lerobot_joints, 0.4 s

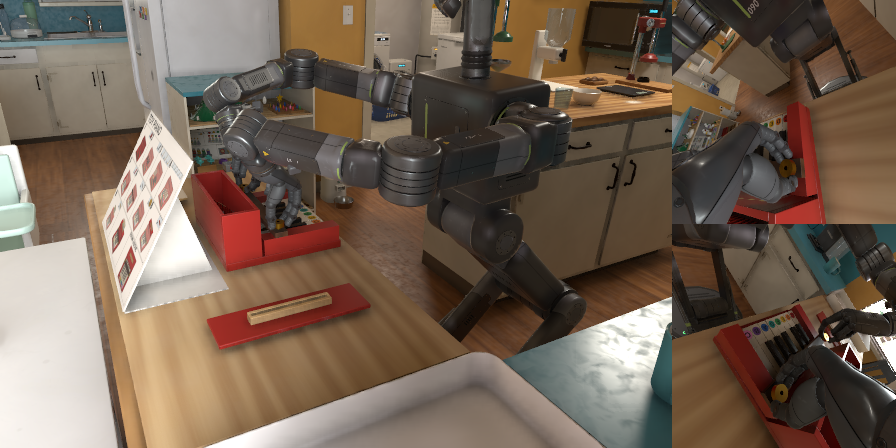R joints 108 55 -108 88 129 -73 -88, 479 -260 955, 17 -4 -99, -34 94 -9, 24, tips 14 25 124, 23 65 125, 6 64 125, -9 41 57, -22 41 51. L joints 92 9 -83 63 118 -94 -101, 482 -23 955, 14 -8 -99, 90 43 10, 24, tips 15 -26 125, 24 -65 125, 6 -66 125, -9 -42 56, -22 -42 51. Torso joints 263. Base. Camera 835 928 1416, -41 -81 -42, -89 45 1
{"right_j1.pos": 108.4, "right_j2.pos": 55.1, "right_j3.pos": -107.9, "right_j4.pos": 88.0, "right_j5.pos": 129.4, "right_j6.pos": -73.1, "right_j7.pos": -88.1, "right_grip.pos": 25, "right_thumb_x.pos": 14.1, "right_thumb_y.pos": 25.0, "right_thumb_z.pos": 124.5, "right_index_x.pos": 23.2, "right_index_y.pos": 65.1, "right_index_z.pos": 124.7, "right_middle_x.pos": 6.3, "right_middle_y.pos": 63.8, "right_middle_z.pos": 124.9, "right_ring_x.pos": -9.1, "right_ring_y.pos": 40.6, "right_ring_z.pos": 56.5, "right_little_x.pos": -21.9, "right_little_y.pos": 40.5, "right_little_z.pos": 51.2, "left_j1.pos": 92.0, "left_j2.pos": 9.2, "left_j3.pos": -82.9, "left_j4.pos": 62.7, "left_j5.pos": 117.8, "left_j6.pos": -94.0, "left_j7.pos": -101.4, "left_grip.pos": 25, "left_thumb_x.pos": 14.9, "left_thumb_y.pos": -26.1, "left_thumb_z.pos": 125.0, "left_index_x.pos": 23.7, "left_index_y.pos": -65.1, "left_index_z.pos": 125.2, "left_middle_x.pos": 5.6, "left_middle_y.pos": -65.8, "left_middle_z.pos": 125.1, "left_ring_x.pos": -9.3, "left_ring_y.pos": -41.7, "left_ring_z.pos": 56.1, "left_little_x.pos": -21.9, "left_little_y.pos": -41.8, "left_little_z.pos": 50.9, "t1.pos": 263.1, "forward.pos": 0.0, "left.pos": 0.0, "turn_left.pos": 0.0}

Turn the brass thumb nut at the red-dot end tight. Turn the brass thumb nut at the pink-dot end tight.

{"right_j1.pos": 104.8, "right_j2.pos": 41.6, "right_j3.pos": -105.4, "right_j4.pos": 72.1, "right_j5.pos": 128.4, "right_j6.pos": -101.8, "right_j7.pos": -134.4, "right_grip.pos": 33, "right_thumb_x.pos": 14.8, "right_thumb_y.pos": 23.1, "right_thumb_z.pos": 124.3, "right_index_x.pos": 23.2, "right_index_y.pos": 69.6, "right_index_z.pos": 125.7, "right_middle_x.pos": 6.3, "right_middle_y.pos": 69.9, "right_middle_z.pos": 125.3, "right_ring_x.pos": -10.1, "right_ring_y.pos": 41.0, "right_ring_z.pos": 61.8, "right_little_x.pos": -20.9, "right_little_y.pos": 39.5, "right_little_z.pos": 56.2, "left_j1.pos": 95.1, "left_j2.pos": 22.2, "left_j3.pos": -88.5, "left_j4.pos": 87.3, "left_j5.pos": 105.7, "left_j6.pos": -62.8, "left_j7.pos": -43.3, "left_grip.pos": 32, "left_thumb_x.pos": 15.7, "left_thumb_y.pos": -23.1, "left_thumb_z.pos": 124.0, "left_index_x.pos": 23.7, "left_index_y.pos": -69.6, "left_index_z.pos": 125.2, "left_middle_x.pos": 5.6, "left_middle_y.pos": -69.3, "left_middle_z.pos": 125.1, "left_ring_x.pos": -10.3, "left_ring_y.pos": -40.7, "left_ring_z.pos": 62.2, "left_little_x.pos": -20.9, "left_little_y.pos": -39.2, "left_little_z.pos": 56.5, "t1.pos": 262.1, "forward.pos": 0.2, "left.pos": -0.1, "turn_left.pos": 0.0}
